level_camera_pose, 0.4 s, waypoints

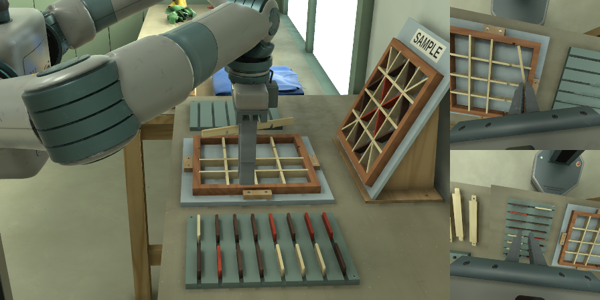R 38 446 840, 0 100 0, -4 0 100, 18. L 45 544 1283, 0 100 0, -36 0 93, 5. Camera 602, 0 43 90, 100 0 0
R509611460500600500496500600018 L511636571500600500464500593005

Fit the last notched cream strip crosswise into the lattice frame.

L511638560500600500490500600000
